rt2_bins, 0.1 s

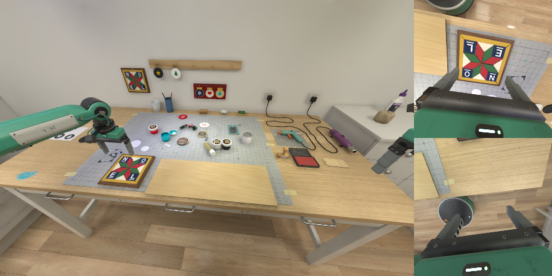R 408 -525 263, 0 0 -100, 0 -100 0, 110. L 581 415 136, 0 1 -100, 7 100 1, 110. Base. Camera 140 3 563, 79 3 -61, 3 -100 0

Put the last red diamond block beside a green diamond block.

0 128 128 128 128 128 128 0 127 127 128 127 128 128 0 128 128 128
